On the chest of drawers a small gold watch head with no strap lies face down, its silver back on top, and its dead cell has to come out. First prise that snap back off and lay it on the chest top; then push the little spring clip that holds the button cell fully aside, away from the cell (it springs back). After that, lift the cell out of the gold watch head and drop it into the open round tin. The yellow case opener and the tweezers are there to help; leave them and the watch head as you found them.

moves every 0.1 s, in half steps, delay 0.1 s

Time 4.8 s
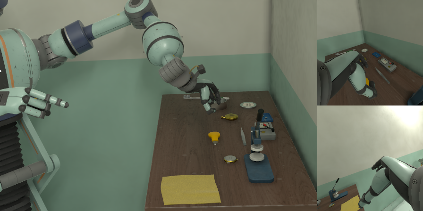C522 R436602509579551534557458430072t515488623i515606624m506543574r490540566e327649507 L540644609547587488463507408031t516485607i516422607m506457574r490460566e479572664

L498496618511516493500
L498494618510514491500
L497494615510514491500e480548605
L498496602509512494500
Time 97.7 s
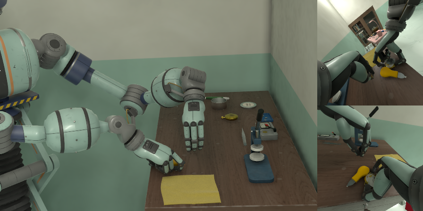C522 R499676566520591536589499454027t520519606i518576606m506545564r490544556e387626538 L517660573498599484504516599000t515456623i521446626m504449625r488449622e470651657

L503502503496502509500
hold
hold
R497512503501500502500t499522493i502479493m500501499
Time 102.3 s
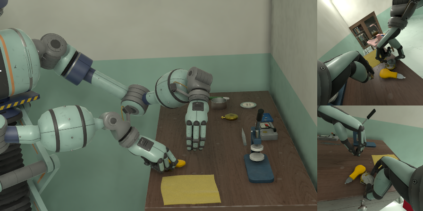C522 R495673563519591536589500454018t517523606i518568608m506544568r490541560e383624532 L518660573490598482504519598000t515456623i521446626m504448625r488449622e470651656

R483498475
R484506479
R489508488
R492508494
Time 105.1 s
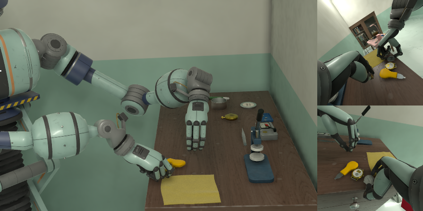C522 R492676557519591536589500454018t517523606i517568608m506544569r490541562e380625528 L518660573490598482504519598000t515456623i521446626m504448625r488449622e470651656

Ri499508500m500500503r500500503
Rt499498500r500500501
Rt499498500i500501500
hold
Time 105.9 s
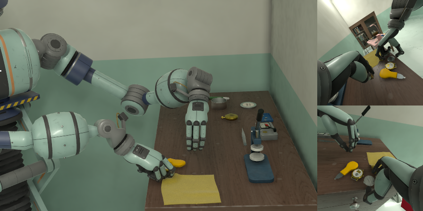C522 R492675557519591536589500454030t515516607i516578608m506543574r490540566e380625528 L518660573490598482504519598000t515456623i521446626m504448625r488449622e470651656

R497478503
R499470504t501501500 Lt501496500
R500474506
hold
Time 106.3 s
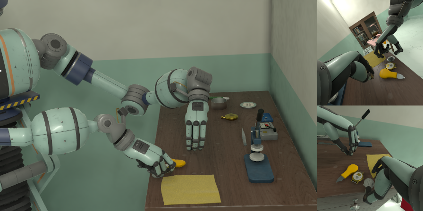C522 R492670557519591536589500454029t516517607i516578608m506543574r490540566e380622527 L518660573490598482504519598000t515456624i521446626m504448625r488449622e470651656

R497496503 Lt500497498
hold
hold
L499498498501500496500
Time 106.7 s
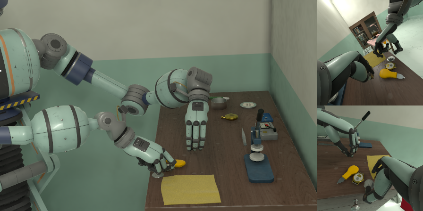C522 R492670557519591536589500454029t516517607i516578608m506543574r490540566e381622528 L518660573490598482504519598000t515456624i521446626m504448625r488449622e470651656

L502498493501498487500
L505496488501496479500
L507496486501496473500
L510496483502494467500
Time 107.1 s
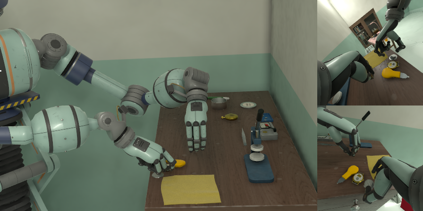C522 R492670557519591536589500454029t516517607i516578608m506543574r490540566e381622528 L519660571501598482504518598000t515456623i521446626m504448625r488449622e470651657

L511498480503494464500
L511498480503494466500
L511496480502494467500
L511498480502494467500
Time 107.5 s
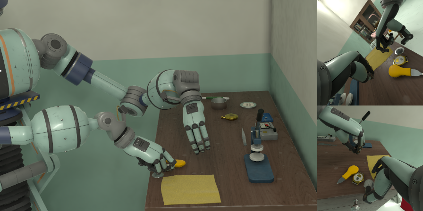C522 R492670557519591536589500454029t516517607i516578608m506543574r490540566e380622528 L523660567525596485504514599000t515456623i521446626m504448625r488449622e469652657

L511498480501494465500
L511500480503494464500
L511500479503494464500
L510502477502494467500
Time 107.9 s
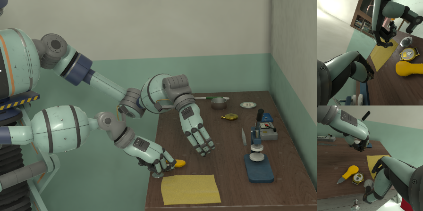C522 R492670557519591536589500454029t516517607i516578608m506543574r490540566e380622528 L527660562549586489502511599000t515456623i521446626m504448625r488449622e468654657

L508508475502496467500
L507512473503496464500
L507516471503494464500
L506518469502494467500
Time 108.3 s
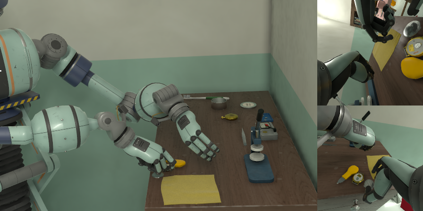C522 R492670557519591536589500454029t516517607i516578608m506543574r490540566e380622528 L530661557569572492501509600000t515456623i521446626m504448625r488449622e466657654

L506518469502494468500
L504514474501496473500
L501512481501498479500
L502506491500498485500
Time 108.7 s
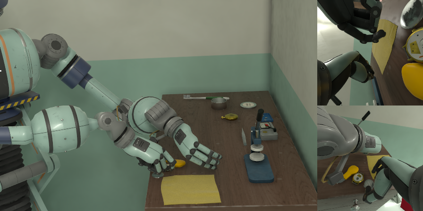C522 R492670557519591536589500454029t516517607i516578608m506543574r490540566e380622528 L532664551583556496499508600000t515456623i521446626m504448625r488449622e462662650

hold
hold
L499498502
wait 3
L495494503
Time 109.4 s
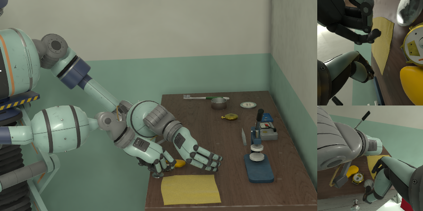C522 R492670557519591536589500454029t516517607i516578608m506543574r490540566e380622528 L533665550585552497499508600000t515456623i521446626m504448625r488449622e460663648

hold
hold
hold
R497494495494498500500
R496488486483496498500
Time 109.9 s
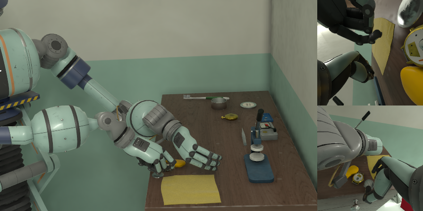C522 R492670557519591536589500454029t516517607i516578608m506543574r490540566e380622528 L532664550585552497499508600000t515456623i521446626m504448625r488449622e460663649

R496480478475492498500
R498478476470488497500 L497496503
R497478472466488497500 L494492510495494505500
R499480471466488497500 L492488519490490511500
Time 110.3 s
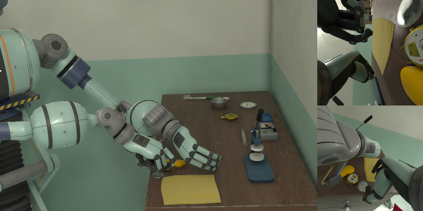C522 R493667551519596520591490460029t516517607i516578608m506543574r490540566e381617526 L532664550585552497499508600000t515456623i521446626m504448625r488449622e460663649

R504482474466488497500 L491484529484484517500
R508486477464488497500 L491480536481480522500
R514492482464488497500 L489478538479478524500
R520496482466488497500 L489476538478478525500
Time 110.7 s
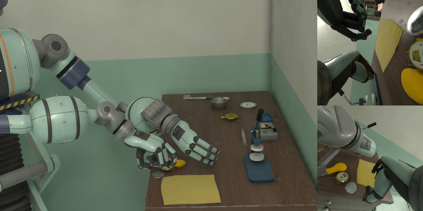C522 R494664545520598500594480471029t516517607i516578608m506543574r490540566e382613526 L530662555579561500488517598000t515456623i521446626m504448625r488449622e458665649

R523500484466488497500 L489478538478478525500
R523500486465488495500 L489480538479478524500
R521500484465488495500e519518532 L487482537479478522500
R521500484466488497500e517528535 L480484534479478522500
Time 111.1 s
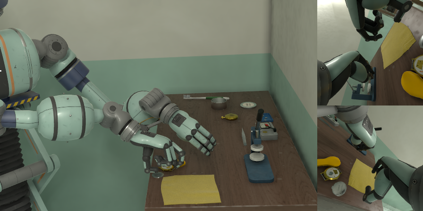C522 R500664540525594475595471487029t516517607i516578608m506543574r490540566e386612532 L528658564565576500467529590000t515456623i521446626m504448625r488449622e454668650

R521502484466488497500e518524537 L470492529479478524500
R521502484466488497500e523516539 L461498523479478524500
R519500485466488497500e520514538 L452504521478478525500
R515502486470490496500 L447506518478478525500
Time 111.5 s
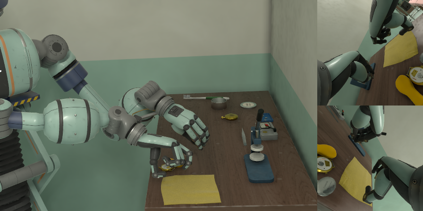C522 R505664535529586458595468501029t516517607i516578608m506543574r490540566e388614535 L522657568553584497450534580000t515456623i521446626m504448625r488449622e450672648

R512500489474492496500 L446506516479478522500
R506500492481494499500 L448508516479478522500
R501498498489496499500 L449508518481480524500
L453506517481480522500e469512483
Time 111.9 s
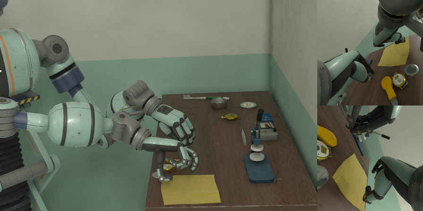C522 R509664532534576444594468513029t516517607i516578608m506543574r490540566e390615539 L510660572538592489431536563000t515456623i521446626m504448625r488449622e438679644

L460506513484484519500e485506498
L470504510489488513500e492504500
L483502507494494508500
L493500504
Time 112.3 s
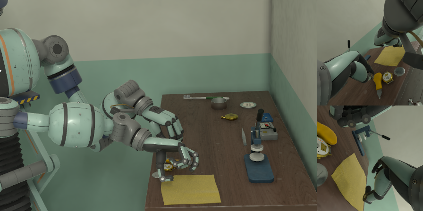C522 R509664532535575444593467514029t516517607i516578608m506543574r490540566e390615539 L502661574528594483421533552000t515456623i521446626m504448625r488449622e435680645

hold
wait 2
Lt501503501i500495501m500503497r500501499
Lt500520504i500480503m501511485r501508491
L498498501t498536504i497464502m502513466r503517472
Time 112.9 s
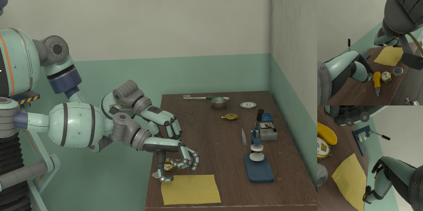C522 R509664532535575444593467514029t516517607i516578608m506543574r490540566e390615539 L501661574527595482421533551000t515456624i521445626m504449624r488450621e434680645

Lt500542500i496460498m502505459r503511455
Lt501534496i495471495m500497469r501501460
Lt501521496i496484496r499496478
Lt500511497m500498495
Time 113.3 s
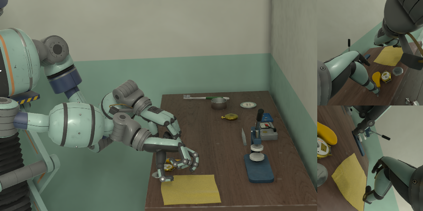C522 R509664532535575444593467514029t516517607i516578608m506543574r490540566e390615539 L501661574528595483421533551056t515501626i517401626m506459579r491464575e435680645

Lr500498497
Lt500503499
Lr500498498
hold
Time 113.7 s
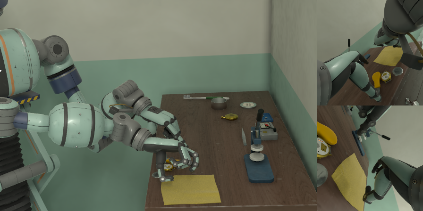C522 R509664532535575444593467514029t516517607i516578608m506543574r490540566e390615539 L501661574528595483421533551072t515512623i515394624m506457574r490460566e435680645

Lt500494502i500507502
L495500497t500490502i500510502
L492502492t500488501i500512501
L491502488t500489499i500511497e508496490
L491502490t500491495i500510492e514494496
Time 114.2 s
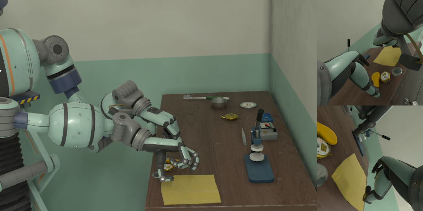C522 R509664532535575444593467514029t516517607i516578608m506543574r490540566e390615539 L501662573527595483421533551057t515502625i515405626m506457574r490460566e434681645

L492502492t500491490i500509488e516492500
L491502490t500491486i501509486e516492498
L491502490t501491487i501509490e511494493
L491502490t501491491i501509495e505496486
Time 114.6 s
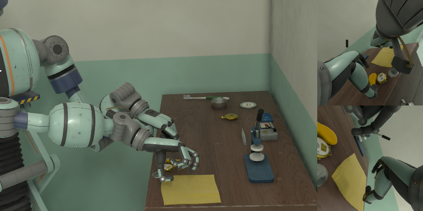C522 R509664532535575444593467514029t516517607i516578608m506543574r490540566e390615539 L499663570527595483421533551036t515489615i515420612m506457574r490460566e436680646

L489502490t501490496i501509499e500496484
L491502490t501490499i501505500
L492504494t501491500i501505500
L495506497t500497500i500501500
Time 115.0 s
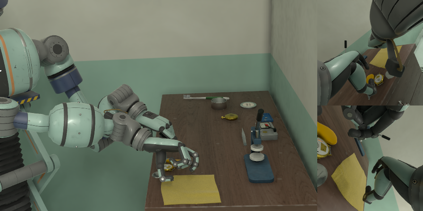C522 R509664532535575444593467514029t516517607i516578608m506543574r490540566e390615539 L498663568528595483421533551018t517477606i517431608m506457574r490460566e435680645

L498508499t499503499i500504498m500500499r500500499
L498508501t500505500i500501500m500499500r500501500
L496506501t501500500i500502501
L496506501t501496500r500500501
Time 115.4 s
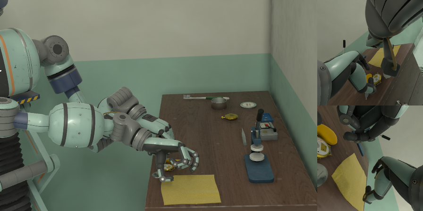C522 R509664532535575444593467514029t516517607i516578608m506543574r490540566e390615539 L497665567527595483421533551017t517476606i517434607m506456574r490460566e434681646

L498506501
L498508501t500497499i501504498r500499500
L498508501t500493497i501509496m500500497r500500497
L496508499t500499500i500499500m500501500r499500500
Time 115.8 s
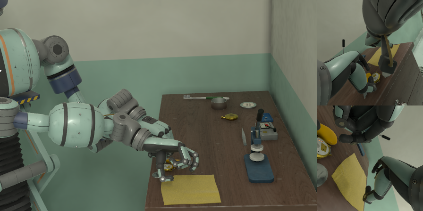C522 R509664532535575444593467514029t516517607i516578608m506543574r490540566e390615539 L497667567527595483421533551010t518471606i518437607m506456574r490460566e433681646

L496506499i499497501m500500501r500500501
L496506501t500502502i499496502
L498504501
hold
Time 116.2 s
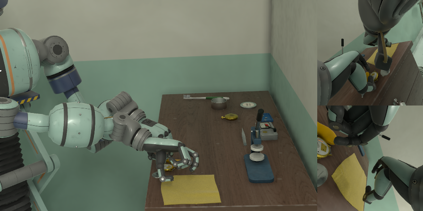C522 R509664532535575444593467514029t516517607i516578608m506543574r490540566e390615539 L497669567527595483421533551010t518471606i518436608m506456574r490460566e432682647

hold
hold
L499500504t500496500i500504500
L498504507t500498499i500502499
L498506509t500493497i501506497m500500498r500500498
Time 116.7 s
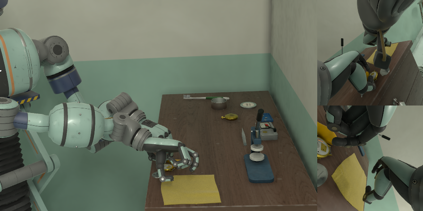C522 R509664532535575444593467514029t516517607i516578608m506543574r490540566e390615539 L497669567527595483421533551006t518468606i518438608m506456574r490460566e432682647

L498508507t500499500i500502500m500501500r500501500
L498508507t500499499i500503499m500501500r500500499
L497506505t501494497i501507497m500500498r500499498
L499504502t500501501i500499501m500499501r500500501
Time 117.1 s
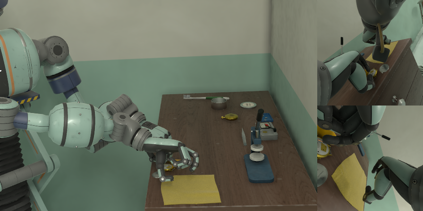C522 R509664532535575444593467514029t516517607i516578608m506543574r490540566e390615539 L497671568527595483421533551002t518466605i518441606m506457574r490460565e431682648

L498504501
L498504501
L499504502
L499504502
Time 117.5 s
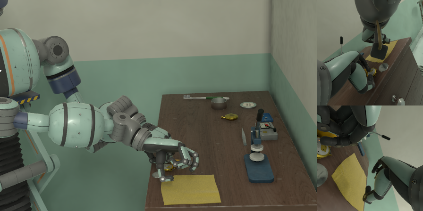C522 R509664532535575444593467514029t516517607i516578608m506543574r490540566e390615539 L497672568528595483421533551004t518466606i518440608m506456575r490460566e431682649

hold
L499502502
L498504501
L499504502
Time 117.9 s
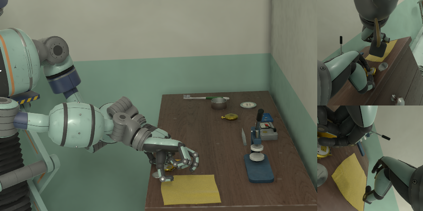C522 R509664532535575444593467514029t516517607i516578608m506543574r490540566e390615539 L497673568528595483421533551004t518467606i518440608m506456575r490460566e430683649

L499504502
L499502502
L498504501
L498498501
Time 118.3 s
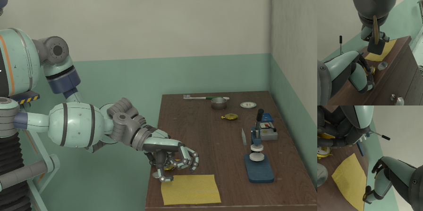C522 R509664532535575444593467514029t516517607i516578608m506543574r490540566e390615539 L497674568528595482421533551004t518466606i518440608m506456575r490460566e430683650

hold
Lt500501501
hold
hold
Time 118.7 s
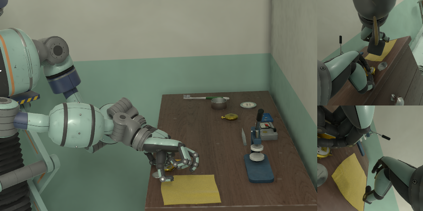C522 R509664532535575444593467514029t516517607i516578608m506543574r490540566e390615539 L497674568527595483421533551004t517466606i518439608m506456575r490460566e430683650

hold
hold
L499500502
L497500503
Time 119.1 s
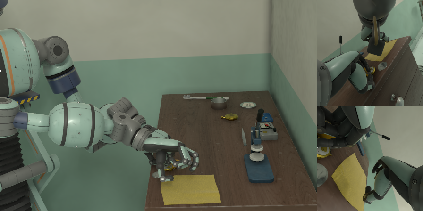C522 R509664532535575444593467514029t516517607i516578608m506543574r490540566e390615539 L496674568527595483421533551004t517467606i518440608m506456575r490460566e430683650

hold
L497502503
L499502502
hold
L499498502
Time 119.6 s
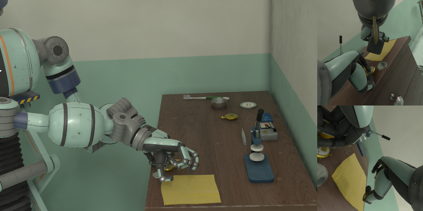C522 R509664532535575444593467514029t516517607i516578608m506543574r490540566e390615539 L496674568527595483421532551004t517466606i518440608m506456575r490460566e429683650

hold
hold
Lt501502500
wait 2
Lt500501501
L500500500503500503500
L500500500503500505500
L500500500503500505500
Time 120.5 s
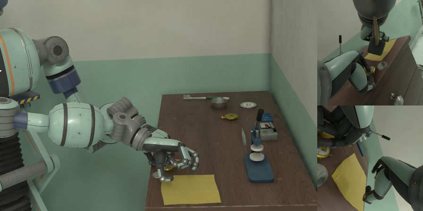C522 R509664532535575444593467514029t516517607i516578608m506543574r490540566e390615539 L496674568526595484420530552005t518467607i518439608m506456575r490460566e430683649

L499498502503500503500
L499498502t499500500
L500500500t500499500
hold
L499500502
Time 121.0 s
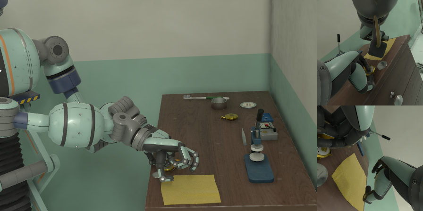C522 R509664532535575444593467514029t516517607i516578608m506543574r490540566e390615539 L496674568524596485420528552005t517467607i518439608m506456575r490460566e431682648

L499498502t500500499
Lt500500499
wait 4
Lt500497500i500503500
L499500502t500496500i500505500
Li500505500
